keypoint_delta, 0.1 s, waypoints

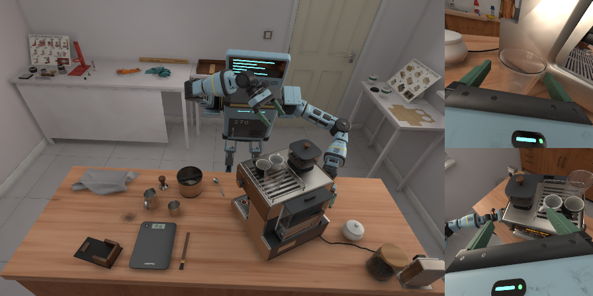R 244 589 871, 62 57 -53, -64 -3 -77, 110. L 527 1018 767, -52 14 -85, -85 1 52, 110. Base. Camera 1075, 2 66 75, 100 -3 0

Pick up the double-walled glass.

R500500499 L499500501538500476467500522 B500500501
